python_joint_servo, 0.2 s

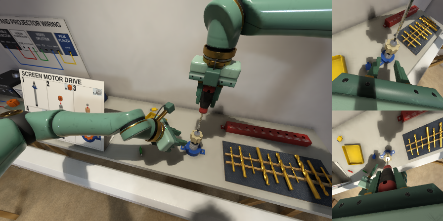R joints 124 21 -104 94 -97 104 -129, 459 -70 278, -1 0 -100, -26 -96 1, 32. L joints 74 37 -85 125 -151 61 18, 428 -8 120, 36 -63 -69, -87 -50 0, 37. Torso joints 344. Base. Camera 146 10 525, 72 9 -69, 12 -99 0
right.servo_j([2.162, 0.372, -1.807, 1.641, -1.690, 1.814, -2.245])
right.gripper.move(0.032)
left.servo_j([1.285, 0.653, -1.492, 2.180, -2.628, 1.057, 0.315])
left.gripper.move(0.037)
torso.move(0.344)
base.move(0.000, 0.000, 0.000)

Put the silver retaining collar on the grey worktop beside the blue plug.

right.servo_j([2.155, 0.379, -1.791, 1.643, -1.701, 1.827, -1.838])
right.gripper.move(0.000)
left.servo_j([1.285, 0.653, -1.492, 2.179, -2.627, 1.056, 0.314])
